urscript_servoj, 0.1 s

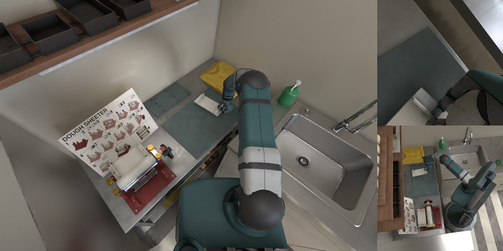R joints 4 70 69 44 124, 674 -23 65, 33 48 -82, -52 -63 -58, 0, tips 16 36 124, 17 54 125, 6 44 64. Torso joints 830. Base. Camera 10 173 917, 53 1 -85, 1 -100 0
servoj([0.0698, 1.2232, 1.1974, 0.7737, 2.1672])
rq_move(255)
set_thumb([0.016, 0.036, 0.124])
set_index([0.017, 0.054, 0.125])
set_middle([0.006, 0.044, 0.064])
set_torso([0.830])
set_base([0.000, 0.000, 0.0000])

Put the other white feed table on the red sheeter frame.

servoj([0.0649, 1.0897, 1.4233, 0.6789, 1.9249])
rq_move(254)
set_thumb([0.017, 0.049, 0.119])
set_index([0.019, 0.043, 0.120])
set_base([0.000, 0.000, -0.0002])
